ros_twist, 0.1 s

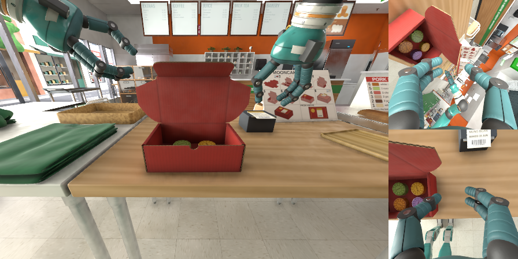R 542 -200 178, 41 1 -91, 0 -100 -1, 45, tips 0 -32 145, 12 30 147, -12 31 147. L 541 157 264, 52 -72 -46, 59 -9 80, 42, tips 0 31 145, 12 -28 147, -12 -28 146. Base. Head 0 22. Camera 201 0 228, 93 0 -38, 0 -100 0

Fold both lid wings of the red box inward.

right_twist: {linear: {x: 0.000, y: 0.000, z: 0.000}, angular: {x: 0.00, y: 0.00, z: 0.00}}
right_gripper: {position: 0.045}
right_thumb: {thumb_x: 0.000, thumb_y: 0.000, thumb_z: 0.000}
right_index: {index_x: 0.000, index_y: 0.000, index_z: 0.000}
right_middle: {middle_x: 0.000, middle_y: 0.000, middle_z: 0.000}
left_twist: {linear: {x: 0.002, y: 0.141, z: -0.025}, angular: {x: 0.39, y: 0.52, z: 0.12}}
left_gripper: {position: 0.043}
left_thumb: {thumb_x: 0.000, thumb_y: 0.000, thumb_z: 0.000}
left_index: {index_x: 0.000, index_y: 0.000, index_z: 0.000}
left_middle: {middle_x: 0.000, middle_y: 0.000, middle_z: 0.000}
cmd_vel: {linear: {x: 0.000, y: 0.000}, angular: {z: 0.00}}
head: {pan: 0.00, tilt: 0.00}
